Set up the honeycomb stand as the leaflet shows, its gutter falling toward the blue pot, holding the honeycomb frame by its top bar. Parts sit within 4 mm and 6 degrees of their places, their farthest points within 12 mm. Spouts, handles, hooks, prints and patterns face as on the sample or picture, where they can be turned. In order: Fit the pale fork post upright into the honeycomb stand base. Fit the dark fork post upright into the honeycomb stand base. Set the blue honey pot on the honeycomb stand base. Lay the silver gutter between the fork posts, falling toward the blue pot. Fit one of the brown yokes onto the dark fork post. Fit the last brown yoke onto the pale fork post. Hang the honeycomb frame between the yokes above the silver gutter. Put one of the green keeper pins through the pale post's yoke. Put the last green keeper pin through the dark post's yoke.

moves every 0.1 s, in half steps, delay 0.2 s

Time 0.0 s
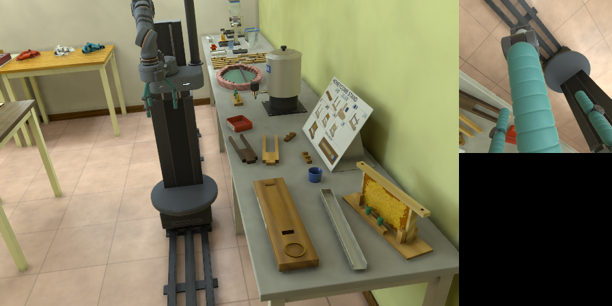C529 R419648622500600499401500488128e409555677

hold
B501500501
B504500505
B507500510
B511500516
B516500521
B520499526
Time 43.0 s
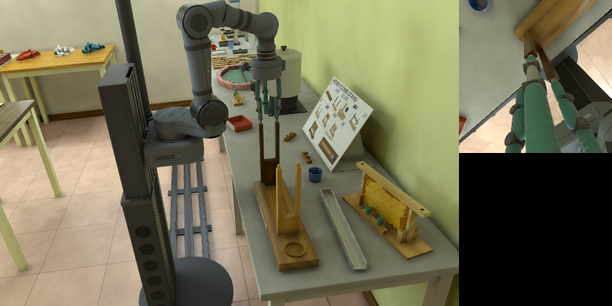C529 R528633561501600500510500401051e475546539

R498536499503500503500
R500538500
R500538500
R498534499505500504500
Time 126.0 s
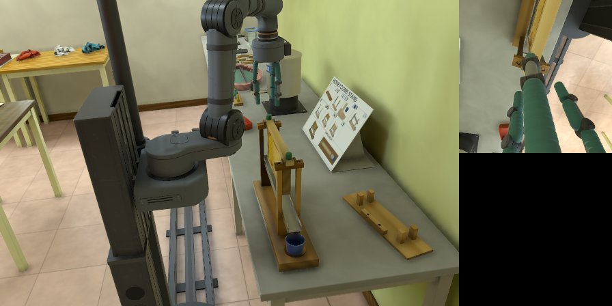C529 R529614553500600501460501408069e495540504

hold
hold
hold
hold
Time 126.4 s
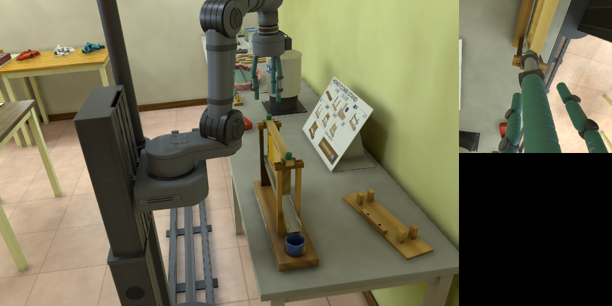C529 R529611552500600500460500408070e495540504

hold
hold
hold
hold
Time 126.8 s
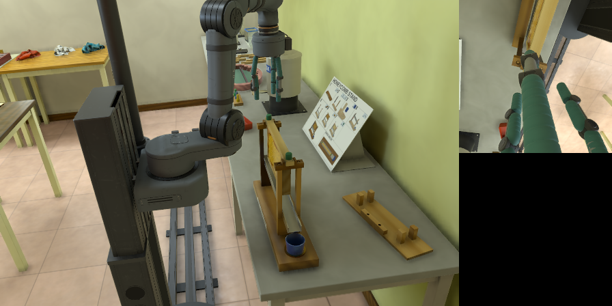C529 R529612552500600500460500408070e495540504

hold
hold
hold
hold
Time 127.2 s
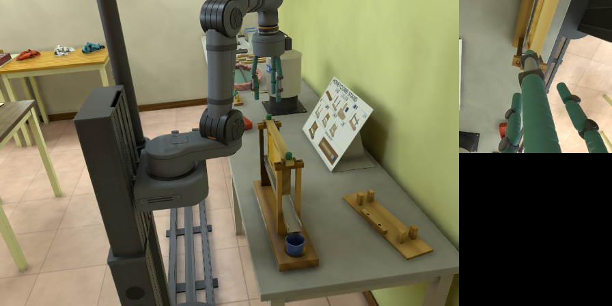C529 R529612553500600500460500408070e495540504

done
